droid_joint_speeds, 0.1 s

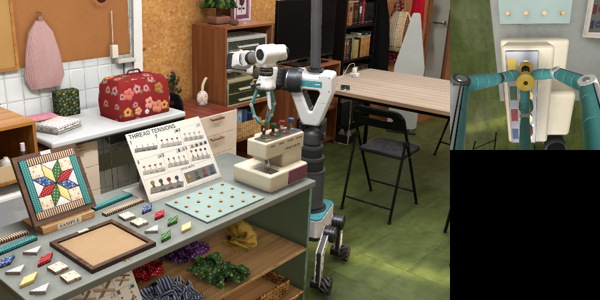R joints 118 15 -86 72 106 -105 -161, 679 -23 1063, 0 0 -100, -75 -66 0, 21, tips 0 -16 199, 15 9 199, -15 9 199. Torso joints 241. Base. Camera 2833 813 1717, -86 -41 -32, -43 90 1

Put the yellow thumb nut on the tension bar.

[-0.03, 0.03, 0.00, 0.07, -0.02, 0.03, 0.03, 0.96, 0.000, 0.000, 0.000, 0.000, 0.000, 0.000, 0.000, 0.000, 0.000, 0.000, 0.000, 0.000, 0.00]
